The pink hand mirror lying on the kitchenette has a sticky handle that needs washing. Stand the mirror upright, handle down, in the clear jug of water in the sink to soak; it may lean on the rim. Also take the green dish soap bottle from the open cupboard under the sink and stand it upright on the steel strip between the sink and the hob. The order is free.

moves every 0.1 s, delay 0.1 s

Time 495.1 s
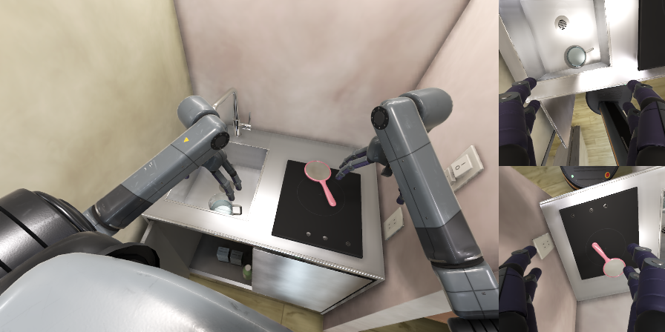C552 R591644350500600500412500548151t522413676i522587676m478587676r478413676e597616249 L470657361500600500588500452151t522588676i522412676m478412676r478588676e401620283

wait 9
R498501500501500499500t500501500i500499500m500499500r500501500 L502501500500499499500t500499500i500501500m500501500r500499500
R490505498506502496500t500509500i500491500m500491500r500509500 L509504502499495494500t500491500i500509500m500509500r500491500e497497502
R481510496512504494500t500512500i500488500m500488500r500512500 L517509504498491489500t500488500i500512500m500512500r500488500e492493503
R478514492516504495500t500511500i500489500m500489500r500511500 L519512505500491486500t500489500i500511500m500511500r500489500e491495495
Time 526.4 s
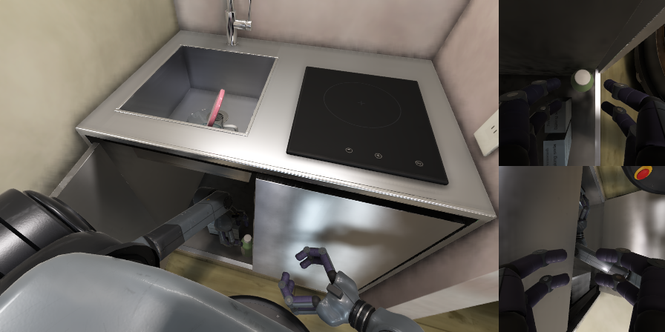C551 R529667296436543563434511425042t522469656i522530656m478530655r478470656e615598163 L490748354541590489474500404073t522546676i522454676m478454676r478546676e421632278

L512527496
L511526496
L510524497
L508520498
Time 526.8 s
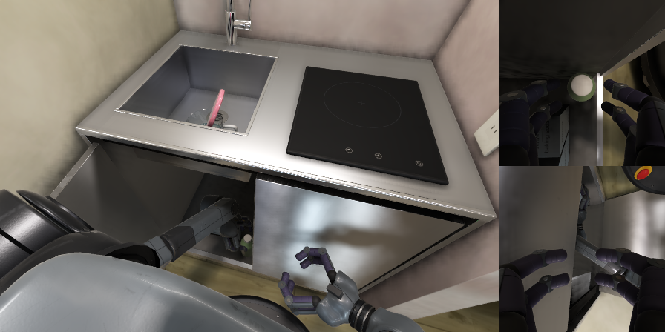C552 R529667296436543563434511425042t522469656i522530656m478530655r478470656e615599163 L495759352541590488474499404073t522546676i522454676m478454676r478546676e430635281

L507517498
L506514499
L505511499
L502507499
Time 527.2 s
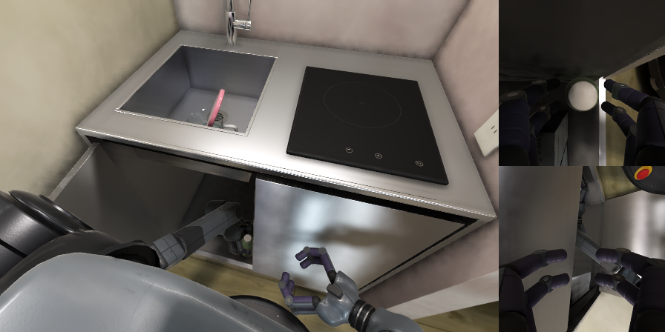C552 R529667296436543563434511425042t522469656i522530656m478530655r478470656e615599163 L498767352541590488474499404073t522546676i522454676m478454676r478546676e437635285

hold
hold
hold
Lt500492500i500508500m500508500r500492500
Lt500488500i500512500m500512500r500488500
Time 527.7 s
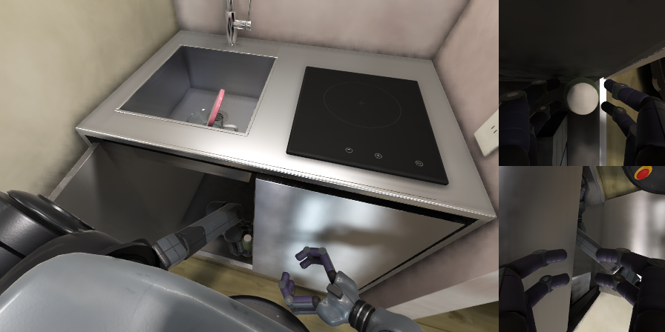C552 R529667296435543563434511425042t522469656i522530656m478530655r478470656e615599163 L498768352541590489474500404073t522546676i522454676m478454676r478546676e439635285

Lt500488500i500512500m500512500r500488500
Lt500488500i500512500m500512500r500488500
Lt500489500i500512500m500512500r500488500
Lt500496498i500506498m500507498r500494498
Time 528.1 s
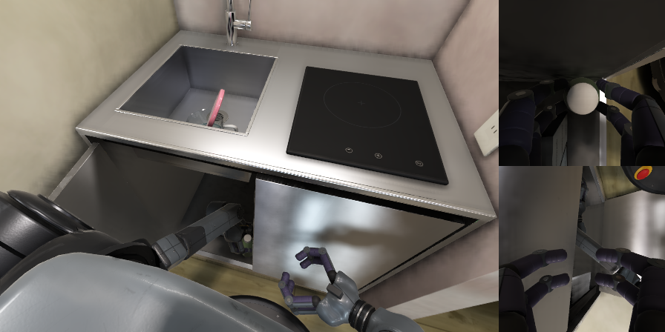C552 R529667296435543563434511425042t522469656i522530656m478530655r478470656e615598163 L498768352541590489474500404046t522532676i522467676m478466676r478533676e439635285

Lt500490496i500516495m500517495r500484495
Lt500483493i500526490m500527490r500474490
Lt500482494
Li500523492
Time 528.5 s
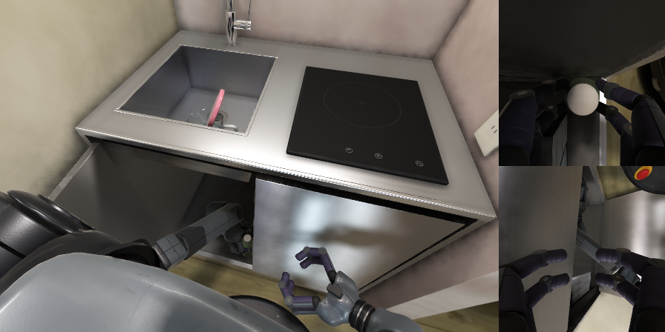C552 R529667296435543563434511425042t522469656i522530656m478530655r478470656e615598163 L498768351541591489474500404041t522531675i522471675m478469675r478531675e439635285

hold
hold
L498493500
L496486499500499500500
L494482496501496501500
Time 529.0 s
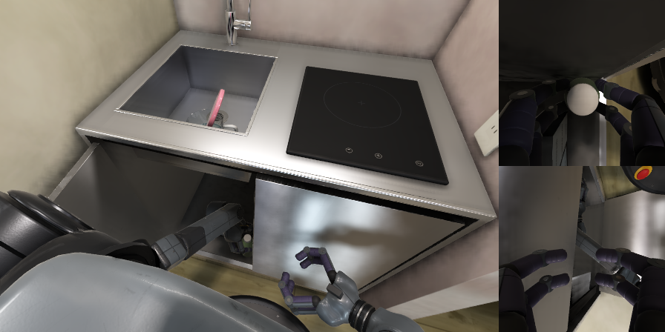C552 R529667296435543563434511425042t522469656i522530656m478530655r478470656e615598163 L498767351541591489474500404040t522530675i522471675m478469675r478531675e438635284

L492480492501491501500
L489479487500487501500
L488477483501484502500
L487474480501482503500
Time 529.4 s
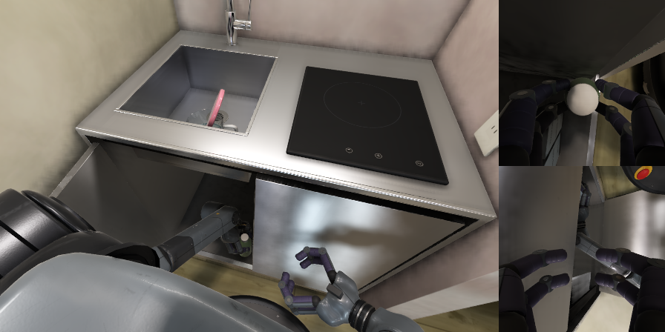C552 R529667296435543563434511425042t522469656i522530656m478530655r478470656e615598163 L494758348540591494486500401040t522530675i522471675m478469675r478531675e428635273

L487470478500482502500
L486466476500483502500
L487462473500483502500
L489458472500485502500
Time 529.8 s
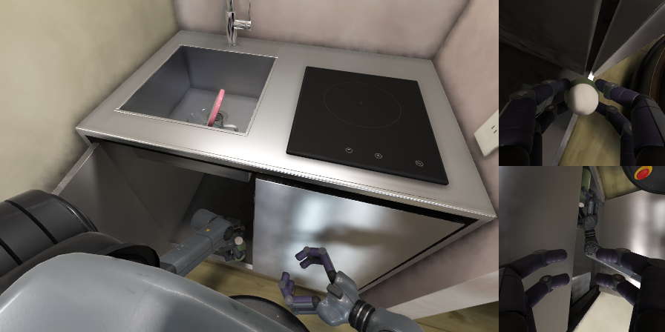C552 R529667296435543563434511425042t522469656i522530656m478530655r478470656e615598163 L488745339536593506513501401040t522530675i522471675m478469675r478531675e418632252

L493456471499488501500
L498456471499491501500
L503457472499493501500
L510457473499495500500
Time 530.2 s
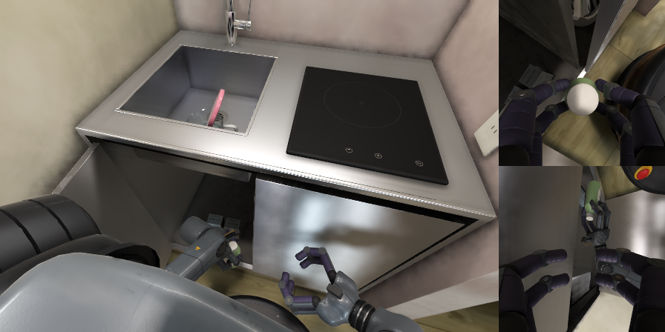C552 R529667296435543563434511425042t522469656i522530656m478530655r478470656e615598163 L484726326533594512533501406040t522530675i522471675m478469675r478531675e415624230

L515457473499496500500
L519457474499496501500
L522459476499496501500
L524465479499497500500
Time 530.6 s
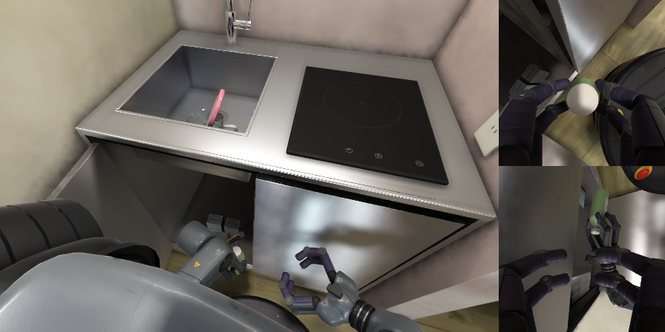C552 R529667296435543563434511425042t522469656i522530656m478530655r478470656e615598163 L489706314531594514540500409040t522530675i522471675m478469675r478531675e417617215

L523471483499497500500
L518478488
L512486492500499500500
L506493496
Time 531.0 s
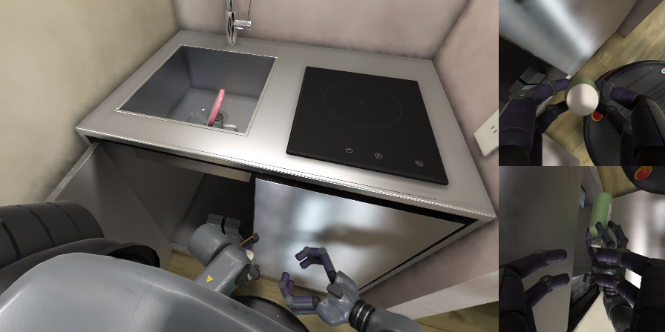C552 R529667296435543563434511425042t522469656i522530656m478530655r478470656e615598163 L499693307529595514545500410040t522530675i522471675m478469675r478531675e422613208

hold
hold
hold
R500499500
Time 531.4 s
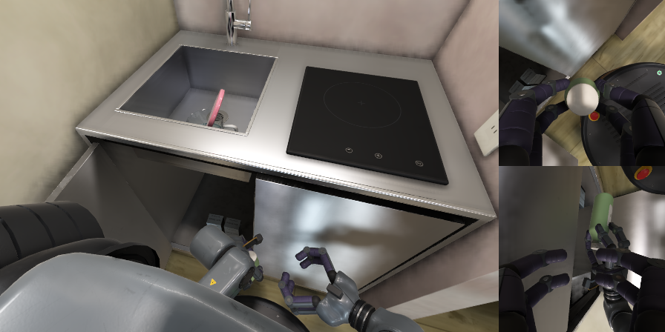C552 R529667296435543563434511425042t522469656i522530656m478530655r478470656e615598163 L500691306529594515545500411040t522530675i522471675m478469675r478531675e423613207

R500497500e500497500 L500497500e499497501
R500494500e500493500 L500493500e499493501
R500490500e500490500 L500490499e499490501
R500487500e500488500 L500487499e500487500
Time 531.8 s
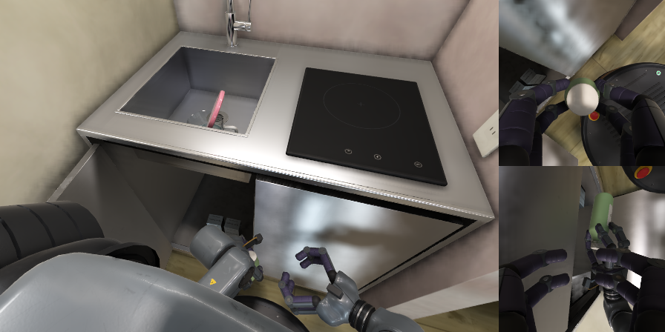C552 R529667296435543563434511425042t522469656i522530656m478530655r478470656e615598163 L500692306529594515545500411040t522530675i522471675m478469675r478531675e423613207

R500485500e500484500 L500483500e500484500
R500482500e500481500 L500481500e500481501
R500479500e500480500 L499479500e500480500
R500476500e500479499 L499476500e500480500
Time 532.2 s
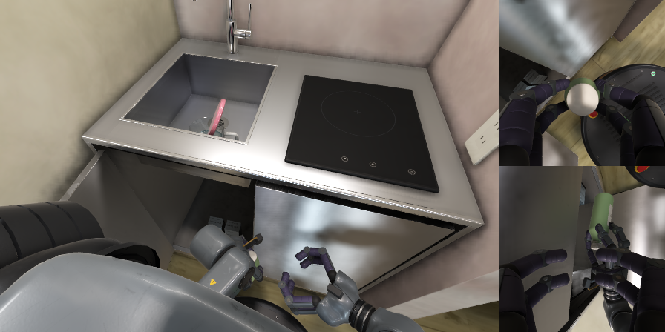C552 R529667296435543563434511425042t522469656i522530656m478530655r478470656e615598163 L500691306529594515545500411040t522530675i522471675m478469675r478531675e422613207

R500475500e500479499 L500474500e500480500
R500478500e500480500 L500477500e501480500
R500480500e500480500 L500479500e501481500
R500482500e500481500 L500481500e500481501
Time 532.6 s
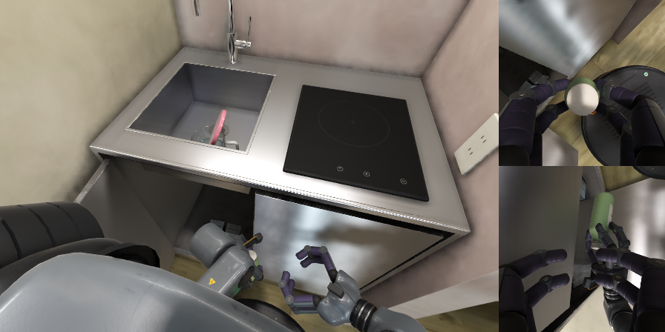C552 R529666296435543563434511425042t522469656i522530656m478530655r478470656e615598162 L500690306529594515545500411040t522530675i522471675m478469675r478531675e422613207

R500482500e500481500 L500481500e500481501
R499481500e500481500 L500480500i501522493m501525491r501476492e500481500
R500481500e500481500 L500480500e500481500
R500480500e500480500 L500480500e500481500
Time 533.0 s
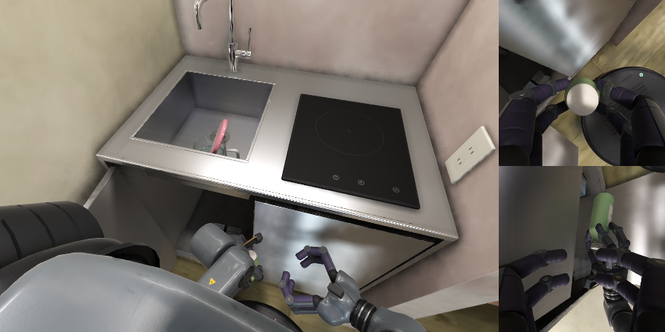C552 R529666296435543563434511425042t522469656i522530656m478530655r478470656e615598163 L500690306529594515545500411040t522530675i522471675m478469675r478531675e422613207

R500480500e500480500 L500480500e500481500
R500481500e500481500 L500481500e500481500
R500482500e500481500 L500481500e500481500
R500480500e500480500 L500479500e500480500
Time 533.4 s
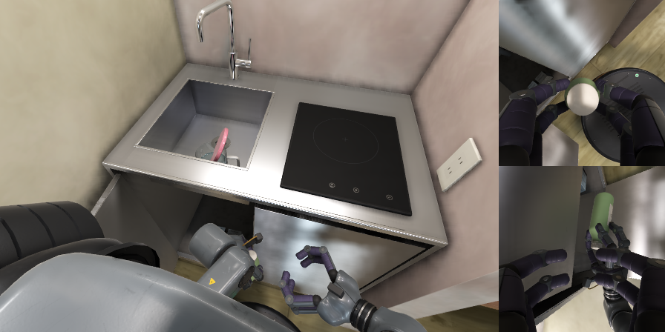C552 R529666296436543563434511425042t522469656i522530656m478530655r478470656e615598162 L500690306529594515545500411040t522530675i522471675m478469675r478531675e422613207

R500480500e500480500 L500479500i501521493m501525492r501476492e500480500
R500481500e500480500 L500480500i501521493m501525491r501476492e500480500
R500481500e500480500 L500480500i501522493m501525491r501476492e500480500
R500479500e500480500 L499478500i501522493m501525491r501476492e500480500
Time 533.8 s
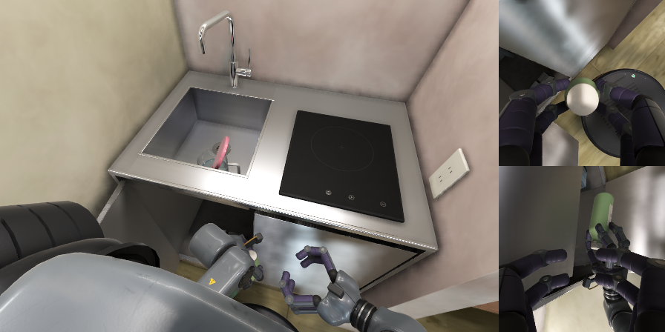C552 R529666296435543563434511425042t522469656i522530656m478530655r478470656e615598163 L500690306529594515545500411040t522530675i522471675m478469675r478531675e422613207

R500481500e500481500 L499480499i501521493m501525491r501476492e500481500
R499482500e500482500 L500482499i501521493m501525491r501476492e500481500
R499481500e500481500 L500481500i501521493m501525491r501476492e500481501
R500480500e500480500 L500480500i501521493m501525491r501476492e500481501
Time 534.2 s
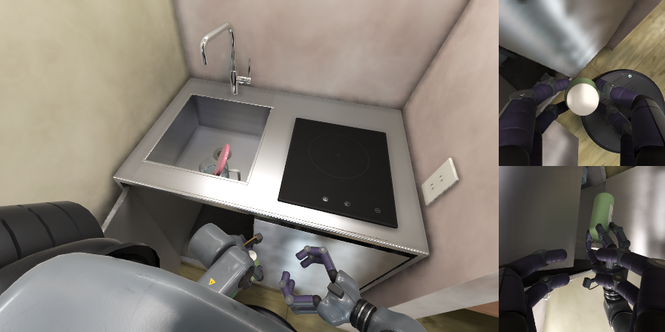C552 R529666296435543563434511425042t522469656i522530656m478530655r478470656e615598163 L500690305529594515545500411040t522530675i522471675m478469675r478531675e422613207

R500481500e500480500 L500480500i501521493m501525491r501476492e501481500
R500480500e500480500 L500479500i501521493m501525491r501476492e501481500
R500480500e500480500 L500479500i502521493m501525491r502476492e500481500
R500481500e500481500 L500480500i502521493m502525491r502476492e500481500
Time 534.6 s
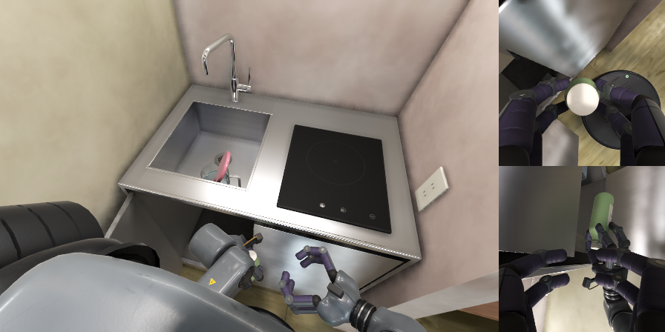C552 R529666296435543563434511425042t522469656i522530656m478530655r478470656e615598163 L500690306529594515545500411040t522530675i522471675m478469675r478531675e422613207

R500482500e500481500 L500481500i502521493m502525491r502476492e500481500
R500480500e500480500 L500480500i502521493m502525491r502476492e500481500
R500481500e500481500 L500480500i502521493m502525491r502476492e500481500
R500481500e500481500 L499480500i502521493m502525491r502476492e500481500
